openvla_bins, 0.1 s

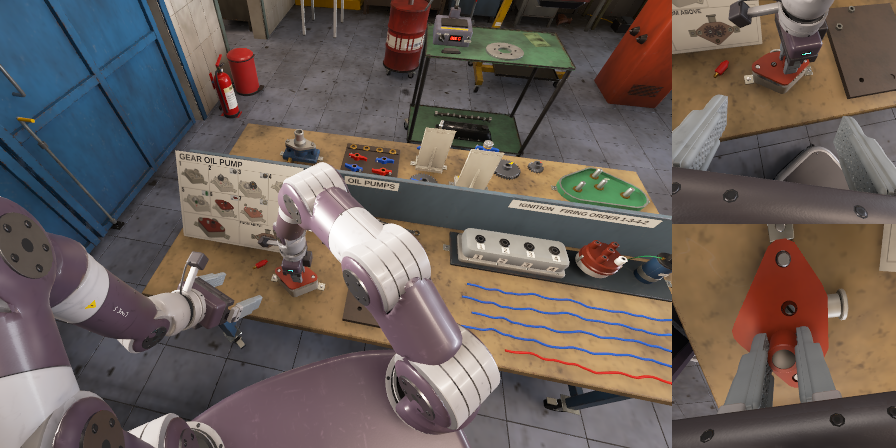R -112 149 926, 0 61 79, 15 -79 60, 23. L -215 145 672, 35 -2 94, 85 42 -31, 94. Base. Camera 905, 0 -61 -79

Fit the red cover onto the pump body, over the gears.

128 129 129 128 128 128 36 128 128 128 128 128 128 255 128 128 128
